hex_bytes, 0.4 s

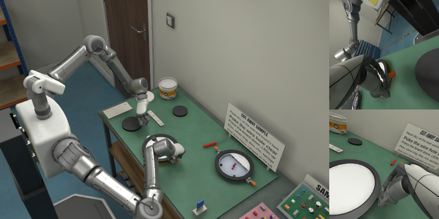R 48 1336 1122, -14 97 17, 83 2 56, 2, tips 18 38 122, 19 64 123, 7 48 68, -11 46 60. L -101 1307 1353, 39 91 -13, 22 4 97, 2, tips 18 -38 121, 20 -63 123, 7 -48 68, -11 -47 60. Base. Camera 1402, 0 66 75, 100 0 0

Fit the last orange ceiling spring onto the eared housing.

7F87FD7FF800800800FFF80080080080080080080080080080080080077E6568CFA06845CBDFFF800800800800800800800800800800800800800800800
